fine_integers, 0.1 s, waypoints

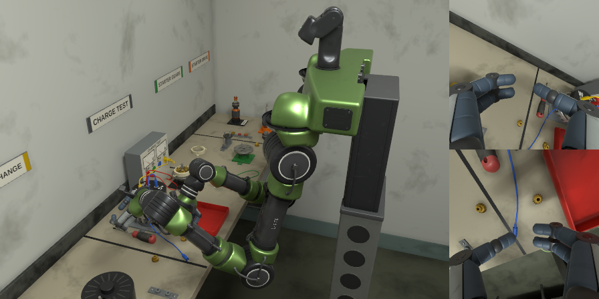R 458 130 89, 9 1 -100, -37 -93 -5, 24, tips 0 -21 129, 12 21 131, -12 20 131. L 583 319 255, 82 4 -57, 25 -92 30, 25, tips 0 22 129, 12 -21 130, -12 -21 130. Base. Camera -99 1115 964, 33 -83 -44, -93 -37 -2
45782,13017,8890,-30517,5807,-1402,2439,0,-2110,12935,1151,2075,13068,-1152,2003,13109,58261,31928,25534,26037,5449,13680,2536,0,2183,12913,1151,-2051,13048,-1152,-2076,13034,0,0,0

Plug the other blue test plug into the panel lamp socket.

44737,16166,6887,-30714,6322,-259,2468,0,-2059,12916,1152,2103,13057,-1152,2013,13101,58208,33058,25632,25927,5833,14362,2623,0,2186,12907,1152,-2043,13094,-1152,-2059,13033,5,-2,-3
